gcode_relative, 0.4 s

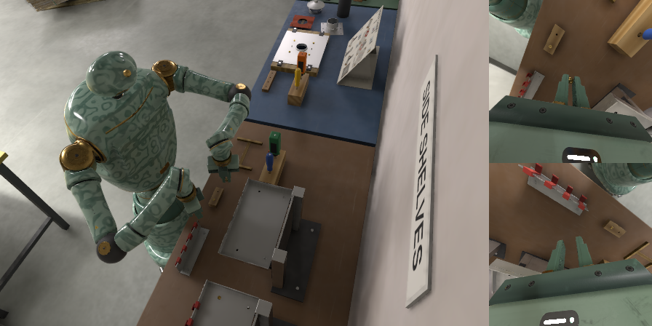R 436 -140 213, 10 5 -99, -79 60 -5, 22. L 452 31 210, -1 0 -100, 87 50 0, 9. Base. Camera 937 -535 1273, -34 50 -80, 87 48 -7

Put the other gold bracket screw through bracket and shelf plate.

T1 G91 G1 X-22.0 Y59.4 Z-61.0 A-1.7 B2.3 C10.5 S22.4
T2 G91 G1 X71.8 Y-15.8 Z44.8 A0.0 B0.0 C0.0 S0.4
